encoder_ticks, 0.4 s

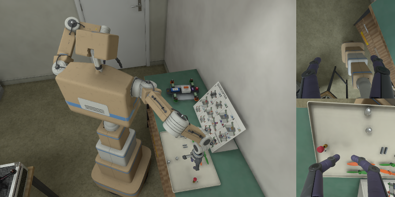R joints 72 140 -124 95 -44 12 17, -129 -629 94, 1 1 -100, 88 47 1, 28, tips 0 -23 146, 0 22 146. L joints 124 12 -118 100 -65 29 -94, 383 144 279, 0 0 -100, 0 -100 0, 126, tips 0 75 146, 0 -74 147. Torso joints 621. Base. Camera -698 -550 1293, 62 23 -75, 33 -94 -1
2864,3638,642,3124,1551,2180,2240,28,0,-23,146,0,22,146,3461,2188,709,3183,1309,2383,977,126,0,75,146,0,-74,147,621,0,0,2048

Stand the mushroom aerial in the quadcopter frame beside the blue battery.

2890,3625,559,2936,1590,2295,2120,28,0,-23,146,0,22,147,3461,2188,709,3182,1309,2382,976,126,0,75,146,0,-74,147,621,0,0,2048
